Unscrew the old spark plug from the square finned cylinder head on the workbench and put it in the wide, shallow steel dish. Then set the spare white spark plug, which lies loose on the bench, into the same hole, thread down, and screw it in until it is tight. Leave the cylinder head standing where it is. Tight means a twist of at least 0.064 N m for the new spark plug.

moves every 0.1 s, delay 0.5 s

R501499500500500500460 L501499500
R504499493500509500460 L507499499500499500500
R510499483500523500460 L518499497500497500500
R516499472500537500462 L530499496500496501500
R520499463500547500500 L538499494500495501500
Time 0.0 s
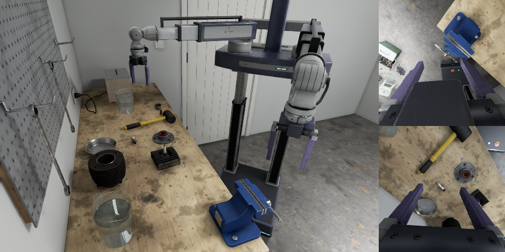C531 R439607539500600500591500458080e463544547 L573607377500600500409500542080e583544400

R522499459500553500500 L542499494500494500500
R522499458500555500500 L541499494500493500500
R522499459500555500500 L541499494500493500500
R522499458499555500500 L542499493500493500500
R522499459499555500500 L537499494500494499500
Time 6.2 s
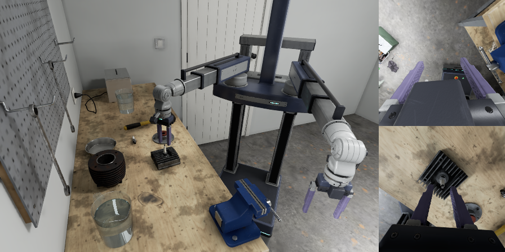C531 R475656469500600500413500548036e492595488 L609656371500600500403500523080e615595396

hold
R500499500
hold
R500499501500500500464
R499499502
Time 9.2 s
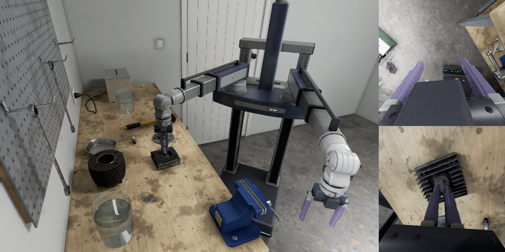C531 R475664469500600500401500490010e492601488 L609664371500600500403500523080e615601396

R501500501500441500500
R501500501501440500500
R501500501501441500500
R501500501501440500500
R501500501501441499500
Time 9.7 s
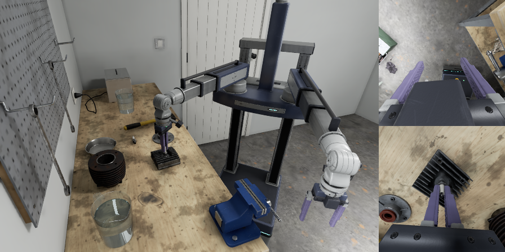C531 R475664469500600499469499405010e492601488 L609664371500600500403500523080e615601396

R501500501501441499500
R501500501501440500500
R501500502501440500500
R501500502501440500500
R500500502501440499500
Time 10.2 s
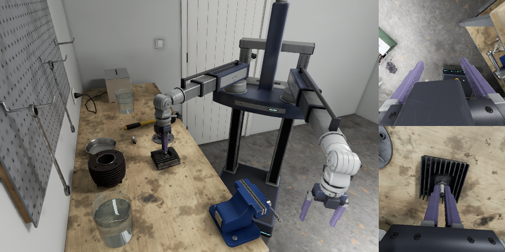C531 R475664469499600499567500426010e492601488 L609664371500600500403500523080e615601396

R500500502501440499500
R500500502501441500500
R500500502501441500500
R500500501501441500500
R500500501501440500500
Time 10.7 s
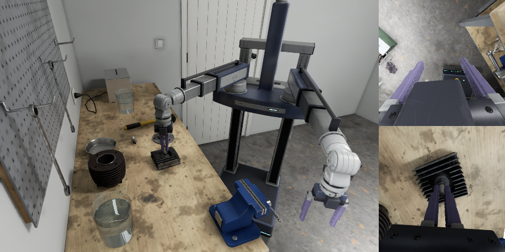C531 R475664469500600499598500521010e492601488 L609664371500600500403500523080e615601396

R500500501500440500500
R500500501500441500500
R500500501500440500500
R500500501501444500500
R500500501501464499500
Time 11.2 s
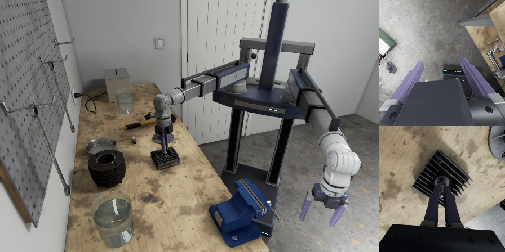C531 R475664469500600500531500595010e492601488 L609664371500600500403500523080e615601396

R500500501501485499500
hold
hold
R500500501500500499510
hold
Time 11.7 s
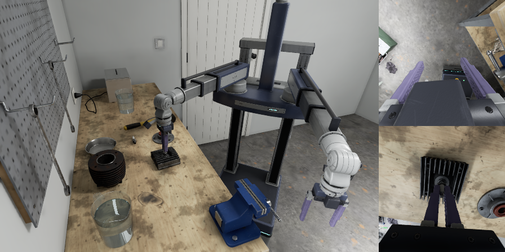C531 R475664469499600500443500582010e492601488 L609664371500600500403500523080e615601396

hold
hold
R500498500
hold
R500498500500503500500
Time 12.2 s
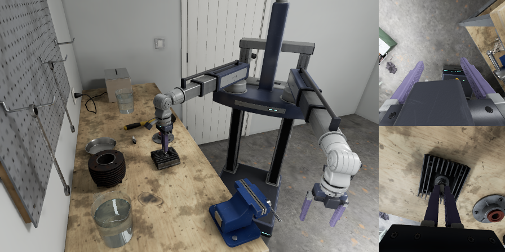C531 R475664469500600499440500580010e492601488 L609664371500600500403500523080e615601396

R500498500500522500500
R500499501500542500500
R501499501500552500500
R501499501500554500500
R500499500500555500500
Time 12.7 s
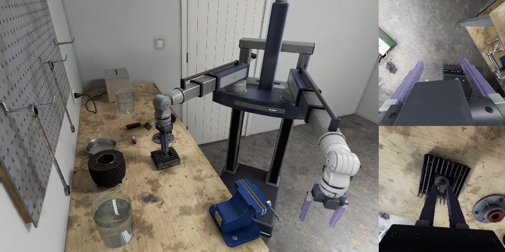C531 R475664469500600500441500581020e492602488 L609664371500600500403500523080e615602396

R500499500500556500500
R500499500500555500500
R500499501501555500500
R500499501500555500500
R501499500500555500500
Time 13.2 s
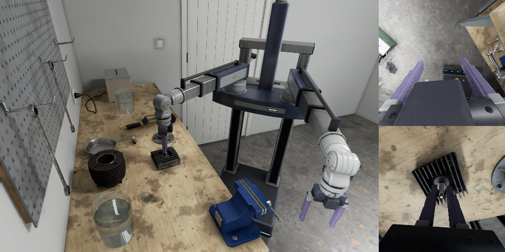C531 R475664469500600500523500597020e492601489 L609664371500600500403500523080e615601396

R501499500500555500500
R500499501500555500500
R500499501500555500500
R500499501500555500500
R500499500500554500500
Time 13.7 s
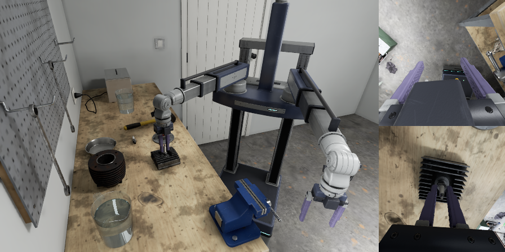C531 R475664469500600500594500535020e492601488 L609664371500600500403500523080e615601396

R500499500500554500500
R501499500500555500500
R501499501500555500500
R500499501500555500500
R500499501500555500500
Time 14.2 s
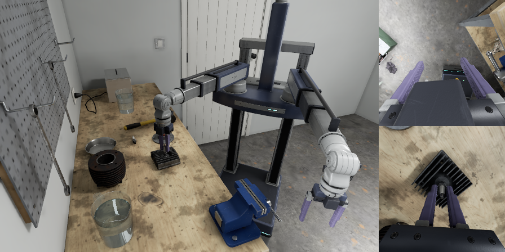C531 R475664469500600500581500442020e492601488 L609664371500600500403500523080e615601396

R500499500499554500500
R500499500499554500500
R500499501500555500500
R501499501500555500500
R501499500500556500500
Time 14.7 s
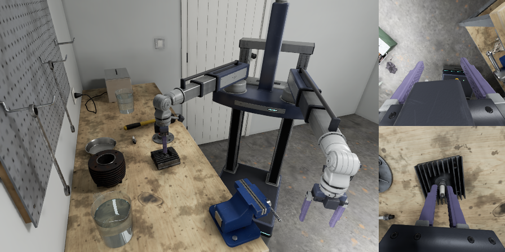C531 R475664469500600500497500400020e492601488 L609664371500600500403500523080e615601396

R500499500500556500500
R500499500500555500500
R500499501500554500500
R501499501500555500500
R500499501500551500500
